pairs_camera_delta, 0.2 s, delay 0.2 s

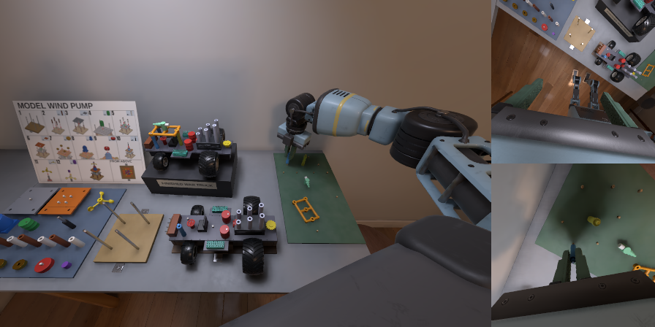R 174 -34 699, 0 71 71, 71 50 -50, 10. L -298 -7 106, 0 71 71, 94 -24 24, 110. Base. Head -20 45. Camera 534, 0 -71 -71

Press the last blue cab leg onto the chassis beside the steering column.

R: position x=-45 y=-8 z=-62 grip=-10 | L: position x=+0 y=+0 z=+0
